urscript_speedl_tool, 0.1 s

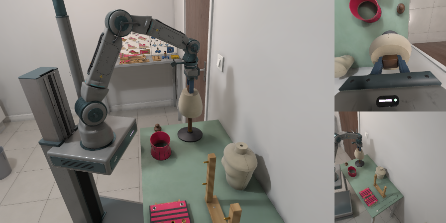R 100 474 1054, 0 100 0, -14 0 99, 40. Base. Camera 1569, -2 50 87, 100 5 0

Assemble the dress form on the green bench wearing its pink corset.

speedl(in_tool([0.006, -0.008, 0.015, 0.00, 0.01, 0.08]), a=5)
rq_move(186)
set_base([0.000, 0.000, 0.00])
